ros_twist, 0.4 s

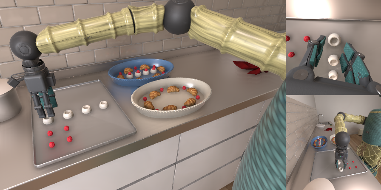R 766 301 66, 0 -1 -100, 91 -41 0, 47. Base. Camera 107 366 475, 68 -51 -53, -60 -80 1

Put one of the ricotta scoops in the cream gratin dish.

twist: {linear: {x: -0.001, y: -0.002, z: -0.056}, angular: {x: 0.00, y: 0.00, z: 0.00}}
gripper: {position: 0.047}
cmd_vel: {linear: {x: 0.000, y: 0.000}, angular: {z: 0.000}}
